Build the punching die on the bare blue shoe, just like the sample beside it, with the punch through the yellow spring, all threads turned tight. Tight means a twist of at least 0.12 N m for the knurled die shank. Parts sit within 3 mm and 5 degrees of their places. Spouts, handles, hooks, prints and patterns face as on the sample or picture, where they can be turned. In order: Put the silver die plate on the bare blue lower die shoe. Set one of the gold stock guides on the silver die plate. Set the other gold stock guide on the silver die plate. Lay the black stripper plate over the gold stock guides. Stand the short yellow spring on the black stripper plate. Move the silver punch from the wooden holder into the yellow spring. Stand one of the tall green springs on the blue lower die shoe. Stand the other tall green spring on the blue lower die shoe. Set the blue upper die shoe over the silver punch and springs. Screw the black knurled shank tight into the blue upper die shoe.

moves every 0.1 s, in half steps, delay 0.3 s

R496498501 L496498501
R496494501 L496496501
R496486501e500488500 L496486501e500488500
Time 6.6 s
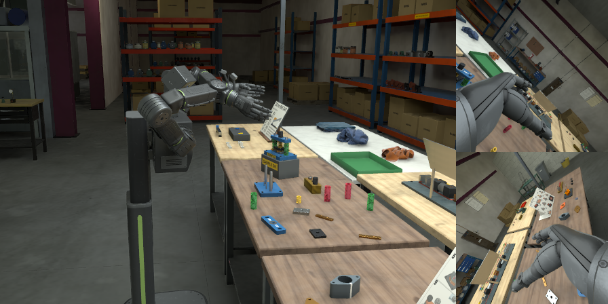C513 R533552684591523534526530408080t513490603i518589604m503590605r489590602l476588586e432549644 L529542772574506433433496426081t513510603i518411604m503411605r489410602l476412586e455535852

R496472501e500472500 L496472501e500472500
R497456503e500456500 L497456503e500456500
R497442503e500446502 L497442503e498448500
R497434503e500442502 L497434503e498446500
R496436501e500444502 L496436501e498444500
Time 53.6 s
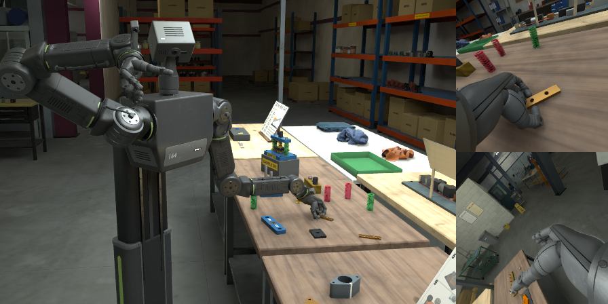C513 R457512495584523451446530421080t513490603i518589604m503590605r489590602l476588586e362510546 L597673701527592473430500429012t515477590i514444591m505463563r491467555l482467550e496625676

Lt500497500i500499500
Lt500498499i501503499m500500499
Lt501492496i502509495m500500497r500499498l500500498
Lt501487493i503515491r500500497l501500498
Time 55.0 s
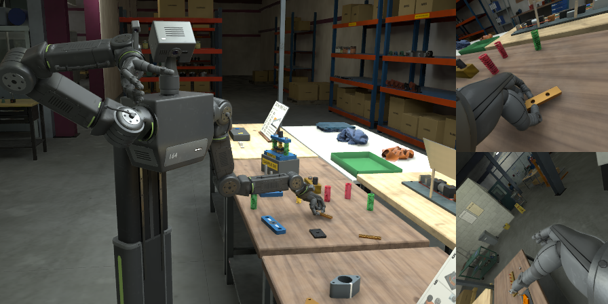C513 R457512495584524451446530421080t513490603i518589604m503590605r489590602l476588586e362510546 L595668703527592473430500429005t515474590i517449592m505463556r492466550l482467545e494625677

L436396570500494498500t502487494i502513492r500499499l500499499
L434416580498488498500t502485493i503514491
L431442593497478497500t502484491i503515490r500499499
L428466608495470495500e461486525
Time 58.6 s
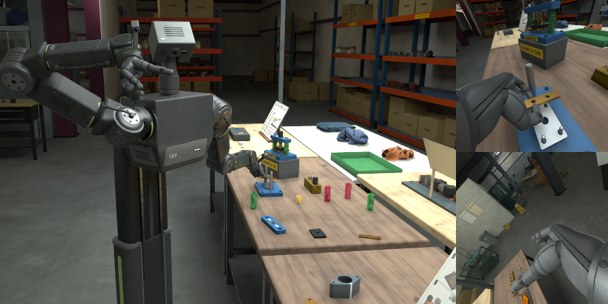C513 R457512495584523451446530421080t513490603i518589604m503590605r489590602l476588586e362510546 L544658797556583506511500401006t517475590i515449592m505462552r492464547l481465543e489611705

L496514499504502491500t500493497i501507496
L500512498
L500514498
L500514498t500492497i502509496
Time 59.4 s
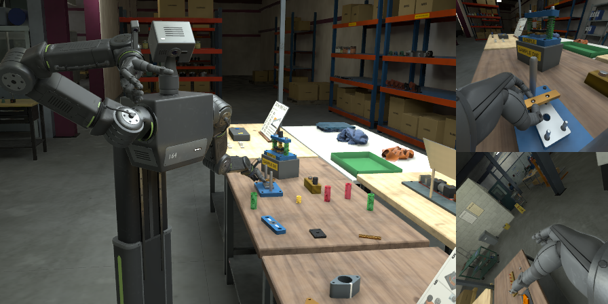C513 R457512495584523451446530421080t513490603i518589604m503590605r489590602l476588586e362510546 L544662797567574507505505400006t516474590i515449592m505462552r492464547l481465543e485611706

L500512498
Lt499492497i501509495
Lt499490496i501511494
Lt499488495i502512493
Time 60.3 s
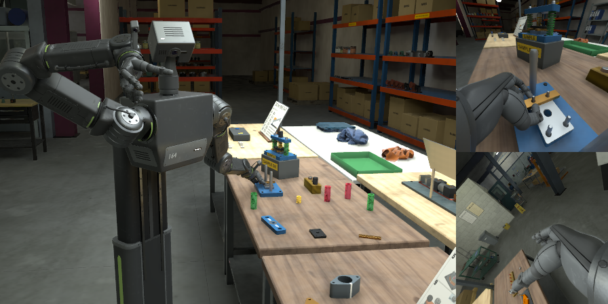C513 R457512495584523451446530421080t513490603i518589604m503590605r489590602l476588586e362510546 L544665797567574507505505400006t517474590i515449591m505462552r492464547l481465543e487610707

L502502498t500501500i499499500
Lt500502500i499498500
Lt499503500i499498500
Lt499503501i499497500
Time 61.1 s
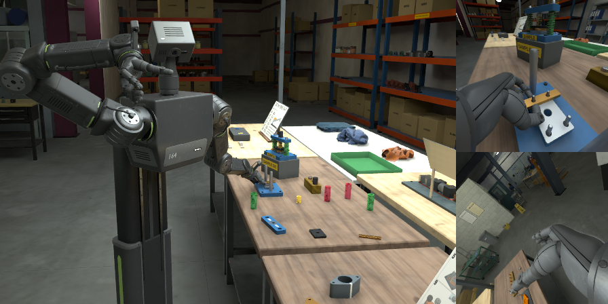C513 R457512495584523451446530421080t513490603i518589604m503590605r489590602l476588586e362510546 L544665797566574507505505400010t517477590i515446592m505462552r492464547l481465543e486610707

L405472480500502500500t498500500m500500506r500502503l500501503
L414470464t501496500r500502503l501501503
L448476442500504502500m500500501
L496486417499506504500t501497500
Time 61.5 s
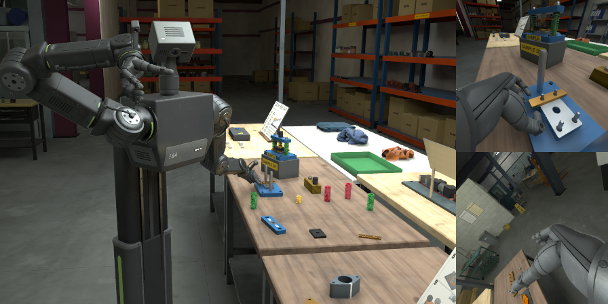C513 R457512495584523451446530421080t513490603i518589604m503590605r489590602l476588586e362510546 L537664797566575507505505400023t513487590i514439592m505464560r492465551l482466546e481611705

L538494395499508506500r500499501l500500501
L564498383498508509500
L577500378498510509500
L581502377498510509500r500500501
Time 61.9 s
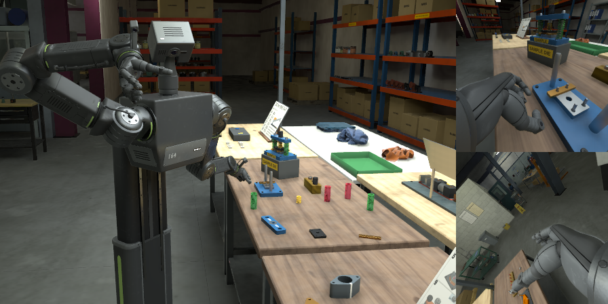C513 R456512495584523451446530421080t513490603i518589604m503590605r489590602l476588586e362510546 L526659788565575506503505400020t513483591i514438592m505464562r492467554l482467549e468616695

L581502375499510506500
L579502376499510506500e548532403
L579502376500510508500
L579502378498510509500
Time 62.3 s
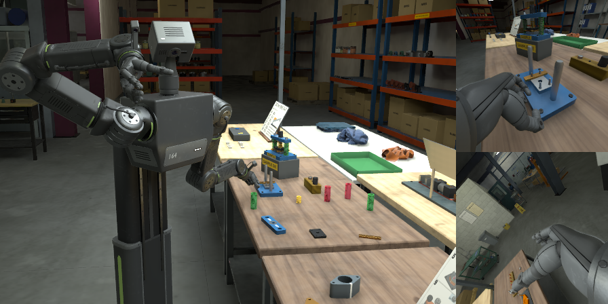C513 R457512495584523451446530421080t513490603i518589604m503590605r489590602l476588586e362510546 L537659769562579502498504400019t513482591i514438592m505464562r492466555l482467550e470623681

L579502378498508509500
L579502378498508509500
L579502378500510508500e536502422
L577502378500510508500e516498445
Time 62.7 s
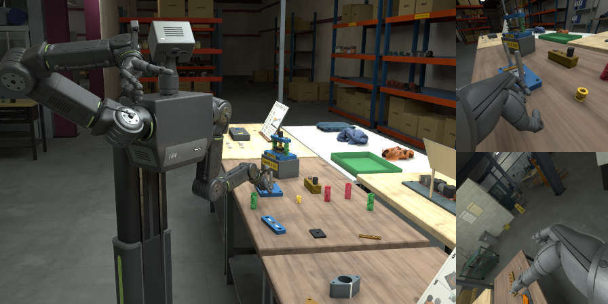C513 R457512495584523451446530421080t513490603i518589604m503590605r489590602l476588586e362510546 L550660747558582499493504400019t513482591i514438592m505464562r492467555l482467550e478628664

L577502378500510508500e500498465
L577500378500510508500e494498483
L577502378498510509500e499500494
L577502378497510507500e503500505
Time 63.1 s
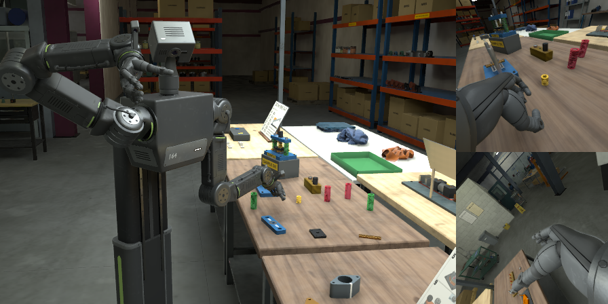C513 R457512495584523451446530421080t513490603i518589604m503590605r489590602l476588586e362510546 L563660726553584496488503401019t513482591i514438592m505464562r492467555l482467550e484629651

L577504378499508506500e511502514
L575502379500508508500e521502522
L575502379500510508500e533502527
L576502381500510508500e545500529
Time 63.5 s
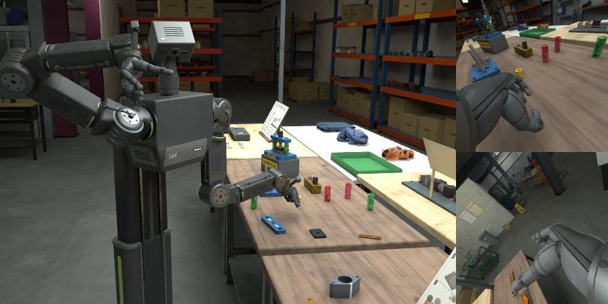C513 R457512495584523451446530421080t513490603i518589604m503590605r489590602l476588586e362510546 L576661705549587493482502402019t513482591i514438592m505464562r492467555l482467550e484628649

L576504381500510508500e557496508
L576504381500510508500e569490480
L578502382500510508500e577484460
L580502390499508506500
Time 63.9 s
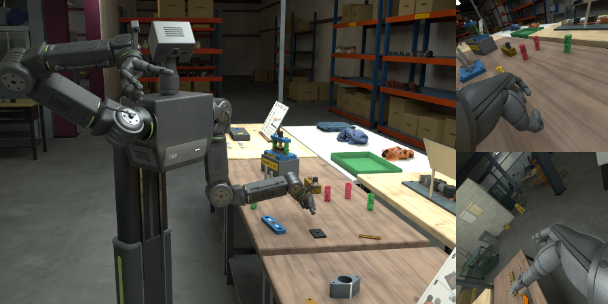C513 R457512495584524451446530421080t513490603i518589604m503590605r489590602l476588586e362510546 L589661684544589491478502403019t513482591i514438592m505464562r492467555l482467550e489629652

L585506405499506506500
L592510426499504504500
L596512446
L596514462
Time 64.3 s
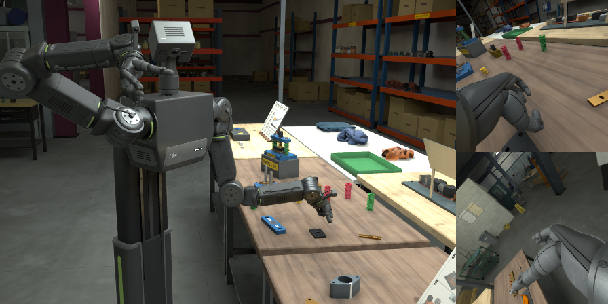C513 R457512495584523451446530421080t513490603i518589604m503590605r489590602l476588586e362510546 L601662664539591490473501404019t513483591i514438592m505464562r492467555l482467550e502626647

L586512472
L568510483
L544506488
L521502495
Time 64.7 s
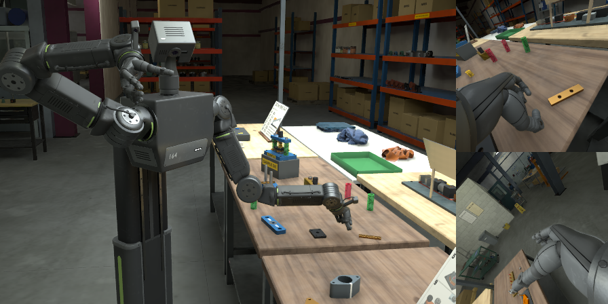C513 R457512494584524451446530421080t513490603i518589604m503590605r489590602l476588586e361510546 L617664653537592489471501404019t513483591i514438592m505464562r492467555l482467550e518620642

hold
L500498502
hold
hold
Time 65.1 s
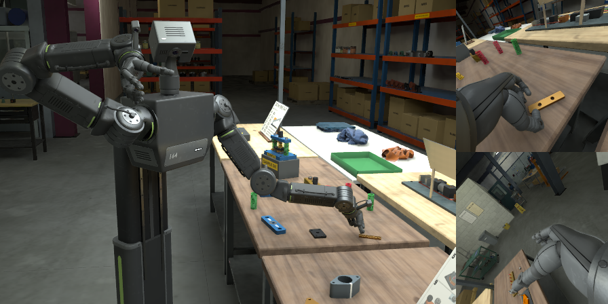C513 R457512495584524451446530421080t513490603i518589604m503590605r489590602l476588586e361510546 L627666650537592489471500404019t513483591i514438592m505464562r492467555l482467550e529613641

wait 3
L498498502
hold
hold
L500508502
L503516503
L507528503
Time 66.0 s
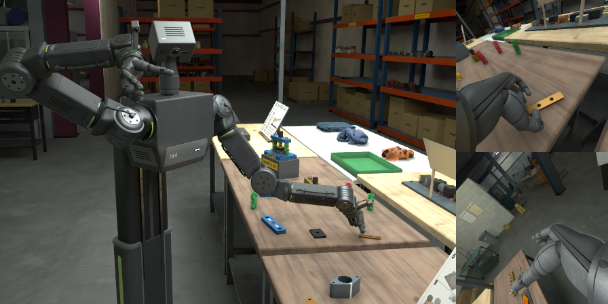C513 R457512495584524451446530421080t513490603i518589604m503590605r489590602l476588586e361510546 L627666650537592489471500404019t513483591i514438592m505464562r492467555l482467550e529613641

L509536502
L509536502
L507528503
L503516503
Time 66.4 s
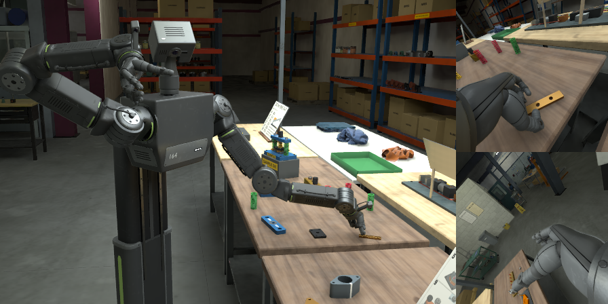C513 R457512495584524451446530421080t513490603i518589604m503590605r489590602l476588586e361510546 L628668650537592489471500404019t513483591i514438592m505464562r492467555l482467550e530612642

L502506502
hold
hold
hold
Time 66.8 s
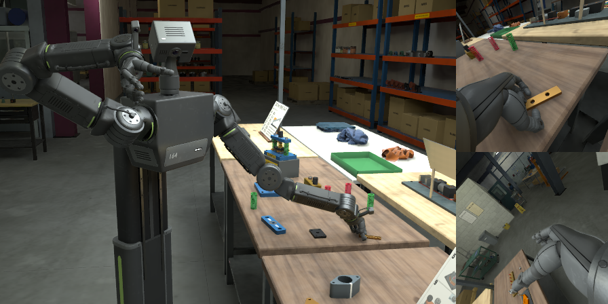C513 R457512495584524451446530421080t513490603i518589604m503590605r489590602l476588586e361510546 L629673650537592489471500404019t513483590i514439591m505464562r492467555l482467550e534609643

Lt501497500i500503500
Lt501495500i501505500
hold
Li500504501
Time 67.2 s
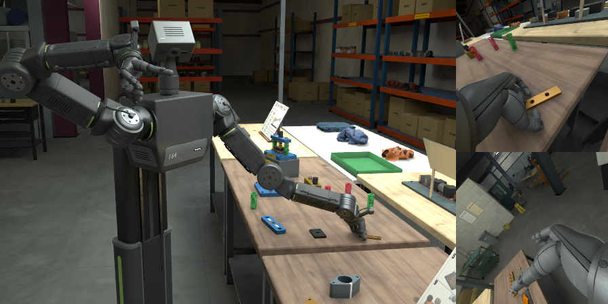C513 R457512494584523451446530421080t513490603i518589604m503590605r489590602l476588586e362510546 L629673650538592489471500404019t514482590i514439591m505464562r492467555l482467550e535609643

Li500504501
Lt500498501i500504501
Lt500498500i501505500
Lt500497500i501505500
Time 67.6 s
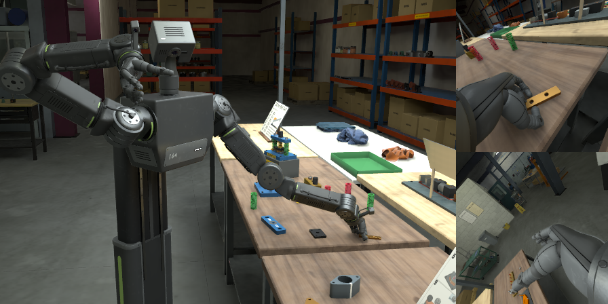C513 R457512494584524451446530421080t513490603i518589604m503590605r489590602l476588586e361510546 L630673650537592489471500404012t515478590i515444591m505464562r492467555l482467550e535609643

Lt499496500i500505500
Lt499498499i500502499
Lt500492497i501508496m500500498r500499498l500499498
Lt501486493i503513491m500500497r500500497l501500498
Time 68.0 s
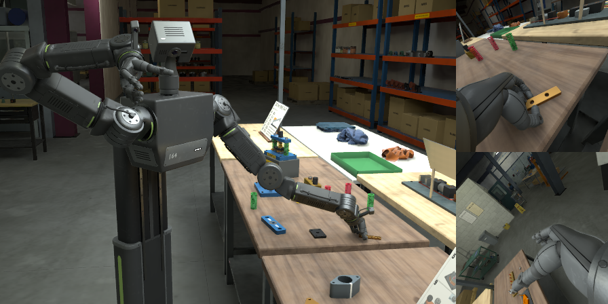C513 R457512495584523451446530421080t513490603i518589604m503590605r489590602l476588586e361510546 L629673650538592489471500404008t515476590i515449592m505464562r492467555l482467550e535609643

Lt501485493i503515491l501500498
Lt502483492i504516490m500500497r500500498l501500498
L496500501m500500497r500500498l500500498
L495492503i503516490r500500498l500500498
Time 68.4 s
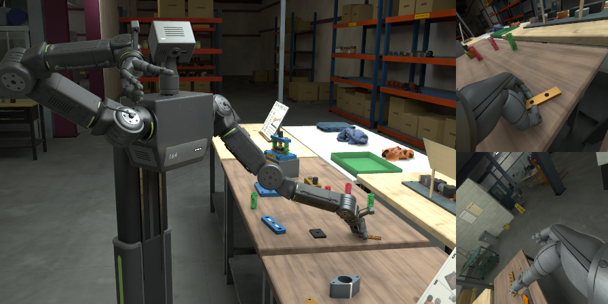C513 R457512494584524451446530421080t513490603i518589604m503590605r489590602l476588586e361510546 L630673650538592489471500404006t515475590i515450591m505464561r492466554l482467549e535609643

L491478504m500500497r500500498l500500498
L477452509t501485493i503515492r500500498
L460428515t500491496i501510495m500500498r500500498l500500498
L438420532500498498500t500492496i501509495m500500498r500499498l500499498
